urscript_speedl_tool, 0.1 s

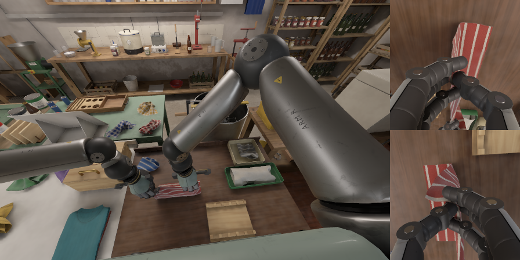R -15 611 232, 14 99 2, 11 0 -99, 0, tips 0 -6 145, 23 -5 144, 0 10 150, -23 -6 144. L -188 609 206, 23 97 2, -11 0 99, 0, tips 0 6 145, 23 5 144, 0 -10 150, -23 3 145. Base. Camera 779, 0 73 69, 100 0 0

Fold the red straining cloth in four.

speedl(in_tool([-0.008, 0.055, 0.063, 0.00, 0.00, 0.00]), a=5) # right
rq_move(255) # right
set_thumb([0.000, 0.000, 0.000]) # right
set_index([0.000, 0.000, 0.000]) # right
set_middle([0.000, 0.000, 0.000]) # right
set_ring([0.000, 0.000, 0.000]) # right
speedl(in_tool([0.019, -0.065, 0.059, 0.00, 0.00, 0.00]), a=5) # left
rq_move(255) # left
set_thumb([0.000, 0.000, 0.000]) # left
set_index([0.000, 0.000, 0.000]) # left
set_middle([0.000, 0.000, 0.000]) # left
set_ring([0.000, 0.000, 0.000]) # left
set_base([0.000, 0.000, 0.00])
